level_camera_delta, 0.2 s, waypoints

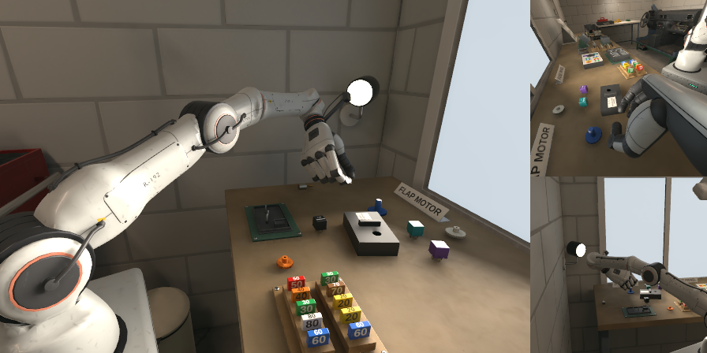R 229 284 694, 54 78 -30, -45 -3 -89, 13, tips 24 42 154, 24 91 156, 9 62 105, -14 57 94, -30 55 85. Base. Camera 370, 0 36 93, 100 1 0

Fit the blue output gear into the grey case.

R509508495500500500501t500500500i500500500m500500501r500500500l501500499 B500500500
